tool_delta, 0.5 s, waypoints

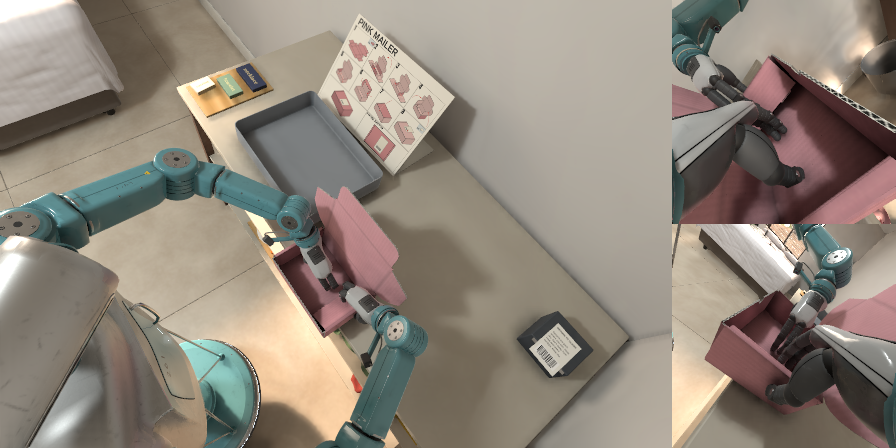R 122 913 227, -8 99 12, -55 -14 83, 38, tips 16 22 124, 21 73 124, 4 76 124. L 41 949 327, 13 99 8, -58 1 82, 59, tips 14 -13 124, 21 -89 125, 4 -86 125. Base. Camera 1767, 8 89 45, 100 -9 0

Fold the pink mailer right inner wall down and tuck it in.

R500492529516500498491t500506500i500494500m500497500 L502505511499501500504t502505500i500503500m500500500 B500500500
